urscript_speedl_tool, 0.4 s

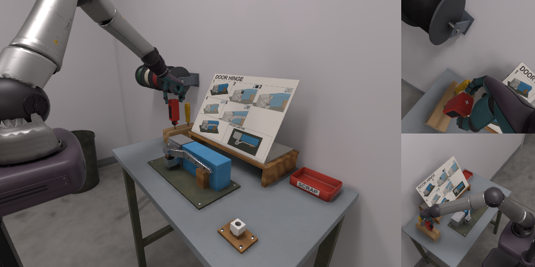R -134 194 985, -1 100 0, 80 0 60, 60, tips 15 9 124, 24 84 126, 6 84 125, -10 40 67, -21 39 60. Base. Camera 416, 0 35 94, 100 1 0

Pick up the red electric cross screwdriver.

speedl(in_tool([0.001, -0.001, 0.095, 0.00, 0.00, 0.00]), a=5)
rq_move(97)
set_thumb([0.000, 0.000, 0.000])
set_index([0.000, 0.000, 0.000])
set_middle([0.000, 0.000, 0.000])
set_ring([0.000, 0.000, 0.000])
set_little([0.000, 0.000, 0.000])
set_base([0.000, 0.000, 0.000])
